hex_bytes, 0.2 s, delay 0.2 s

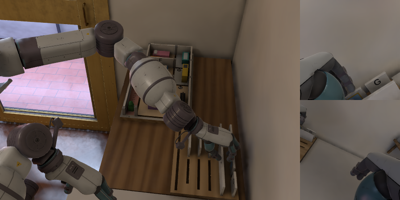R -165 792 428, 0 100 -1, 93 0 -37, 119, tips 21 -14 152, 30 130 154, 6 130 155. L 274 946 678, 31 95 -3, -94 32 12, 17, tips 22 -39 153, 30 -77 155, 5 -76 154. Base. Camera 1042, 0 70 72, 100 0 0

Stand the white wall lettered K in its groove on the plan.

80080080080080080000080080080080080080080080080080283D8B3800800800E198007E380C80182E7FF80082780D800800800
